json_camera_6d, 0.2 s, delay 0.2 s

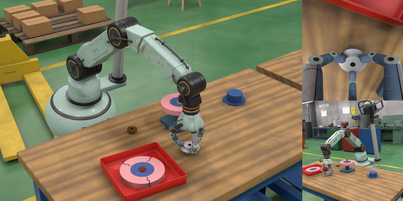R 139 168 1608, 2 88 48, -22 -46 86, 38, tips 0 -26 132, 24 14 132, -23 13 132. Base. Camera 1786, -2 -88 -48
{"arm": {"position": [0.139, 0.168, 1.608], "rotation": [-0.975, 0.120, -0.184, -0.220, -0.464, 0.858], "gripper": 0.038, "thumb": [0.000, -0.026, 0.132], "index": [0.024, 0.014, 0.132], "middle": [-0.023, 0.013, 0.132]}, "base": [0.000, 0.000, 0.000]}

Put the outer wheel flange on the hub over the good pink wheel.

{"arm": {"position": [0.137, 0.093, 1.571], "rotation": [-0.961, 0.148, -0.234, -0.276, -0.454, 0.847], "gripper": 0.023, "thumb": [0.000, -0.015, 0.126], "index": [0.008, 0.004, 0.122], "middle": [-0.008, 0.004, 0.122]}, "base": [0.000, 0.000, 0.000]}
